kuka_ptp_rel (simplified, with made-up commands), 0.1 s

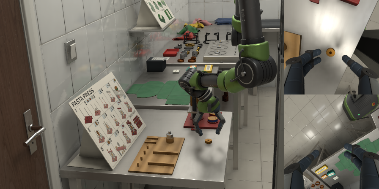R joints 88 9 117 -20 -91 -153, 61 -678 1110, 0 0 -100, 51 86 0, 64, tips 0 -41 145, 12 40 147, -12 40 147. L joints -42 -17 96 32 -104 53, 204 35 835, 0 0 -100, -98 -19 0, 53, tips 0 36 145, 12 -35 146, -12 -34 146. Torso joints 787. Base. Camera 37 1556 1522, 26 -91 -32, -96 -26 -7

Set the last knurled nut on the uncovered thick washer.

R: GRIP(63.6)
